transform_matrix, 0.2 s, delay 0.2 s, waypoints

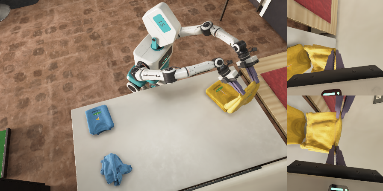R 741 -46 282, 85 -11 -52, 50 -18 85, 6. L 786 83 283, 76 -37 -53, 50 -18 85, 7. Base. Camera 609 -847 1344, -32 37 -87, 82 56 -7
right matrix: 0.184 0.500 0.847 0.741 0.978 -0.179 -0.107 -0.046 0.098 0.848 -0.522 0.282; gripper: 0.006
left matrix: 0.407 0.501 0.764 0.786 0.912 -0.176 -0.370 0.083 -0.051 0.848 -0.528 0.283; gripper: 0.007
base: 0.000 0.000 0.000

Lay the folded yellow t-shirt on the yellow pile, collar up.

right matrix: 0.183 0.506 0.843 0.756 0.979 -0.171 -0.110 -0.041 0.088 0.846 -0.527 0.262; gripper: 0.004
left matrix: 0.405 0.501 0.765 0.801 0.913 -0.173 -0.370 0.088 -0.053 0.848 -0.527 0.258; gripper: 0.005
